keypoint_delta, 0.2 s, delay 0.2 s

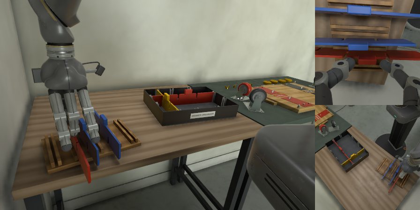R -218 268 461, 2 100 -2, 55 -2 -83, 50, tips 0 -38 176, 30 124 157, 0 36 178, -30 123 158. Camera 367, 3 40 92, 100 -7 0

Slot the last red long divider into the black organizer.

R503506502506500489492500510t500508500i500500500m500493500r500502499
